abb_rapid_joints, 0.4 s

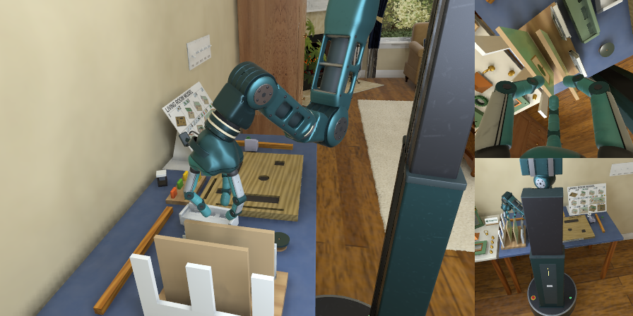R joints -66 10 118 -18 -92 -158, 266 334 263, 0 -1 -100, -79 -61 0, 37, tips 0 -27 152, 23 13 153, -23 13 153. Torso joints 835. Base. Camera 13 805 631, 37 -82 -44, -92 -39 -5
MoveAbsJ [-66.1,9.9,118.5,-18.0,-92.2,-158.5], vmax, fine, tool0;
g_MoveTo 36.5;
Set_thumb [0.0,-27.1,152.5];
Set_index [22.9,13.2,152.5];
Set_middle [-22.6,13.1,152.6];
Set_torso [834.9];
Set_base [0.0,0.0,0.0];

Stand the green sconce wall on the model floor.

MoveAbsJ [-65.8,6.4,118.3,-17.9,-88.6,-157.6], vmax, fine, tool0;
Set_thumb [0.0,-26.8,152.0];
Set_index [22.8,13.2,152.5];
Set_middle [-22.7,13.1,152.5];
Set_base [-0.1,0.0,0.0];
